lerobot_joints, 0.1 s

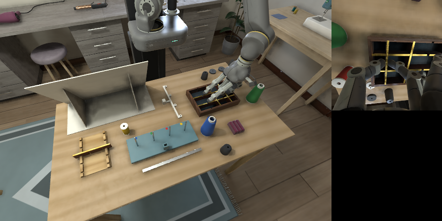R joints -64 41 -32 112 -143 -45 -63, 452 278 844, -1 -11 -99, 3 -99 11, 5, tips 0 -16 175, 30 121 160, 0 13 177, -30 105 172. Torso joints 754. Camera 855 -185 1418, -55 18 -81, 32 95 0
{"j1.pos": -64.3, "j2.pos": 41.2, "j3.pos": -31.8, "j4.pos": 112.2, "j5.pos": -143.1, "j6.pos": -44.7, "j7.pos": -62.7, "grip.pos": 3, "thumb_x.pos": 0.0, "thumb_y.pos": -15.5, "thumb_z.pos": 174.7, "index_x.pos": 30.3, "index_y.pos": 121.2, "index_z.pos": 160.2, "middle_x.pos": 0.0, "middle_y.pos": 12.5, "middle_z.pos": 177.0, "ring_x.pos": -30.3, "ring_y.pos": 105.4, "ring_z.pos": 171.9, "t1.pos": 754.4}

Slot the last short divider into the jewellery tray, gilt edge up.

{"j1.pos": -65.1, "j2.pos": 39.0, "j3.pos": -32.9, "j4.pos": 112.6, "j5.pos": -143.5, "j6.pos": -46.4, "j7.pos": -61.4, "grip.pos": 4, "thumb_x.pos": 0.0, "thumb_y.pos": -14.9, "thumb_z.pos": 174.5, "index_x.pos": 30.3, "index_y.pos": 122.2, "index_z.pos": 159.2, "middle_x.pos": 0.0, "middle_y.pos": 13.5, "middle_z.pos": 177.0, "ring_x.pos": -30.3, "ring_y.pos": 112.4, "ring_z.pos": 167.9, "t1.pos": 754.5}
